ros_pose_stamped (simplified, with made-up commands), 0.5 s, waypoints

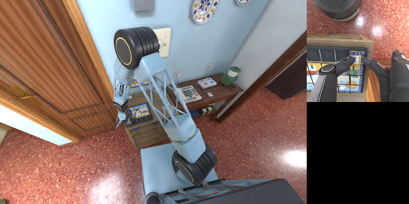R 499 334 42, -1 0 -100, -13 99 0, 21, tips 0 -22 176, 30 106 172, 0 22 179, -30 99 175. Camera 15 190 893, 61 -12 -78, -19 -98 0
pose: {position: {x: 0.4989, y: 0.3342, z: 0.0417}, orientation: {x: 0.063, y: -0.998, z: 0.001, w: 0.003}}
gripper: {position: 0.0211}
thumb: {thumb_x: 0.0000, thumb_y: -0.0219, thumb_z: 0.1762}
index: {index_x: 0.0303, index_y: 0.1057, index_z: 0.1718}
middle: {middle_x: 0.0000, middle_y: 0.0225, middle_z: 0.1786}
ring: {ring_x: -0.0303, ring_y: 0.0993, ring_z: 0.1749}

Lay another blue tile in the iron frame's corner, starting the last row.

pose: {position: {x: 0.4989, y: 0.3346, z: 0.0433}, orientation: {x: 0.063, y: -0.998, z: 0.001, w: 0.002}}
gripper: {position: 0.0290}
thumb: {thumb_x: 0.0000, thumb_y: -0.0271, thumb_z: 0.1762}
index: {index_x: 0.0303, index_y: 0.1197, index_z: 0.1618}
middle: {middle_x: 0.0000, middle_y: 0.0244, middle_z: 0.1785}
ring: {ring_x: -0.0303, ring_y: 0.1245, ring_z: 0.1570}
